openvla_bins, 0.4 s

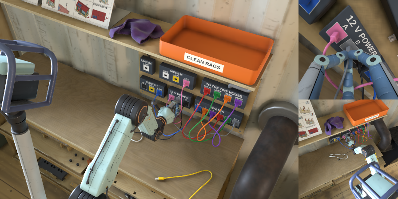R 141 27 1628, 52 -52 68, 81 4 -58, 0, tips 0 -7 146, 7 3 147, -8 5 147. Base. Camera 1298, 0 -72 -70

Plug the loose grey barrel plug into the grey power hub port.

132 124 133 128 128 128 64 128 128 128 128 128 128 128 128 128 128 128 128
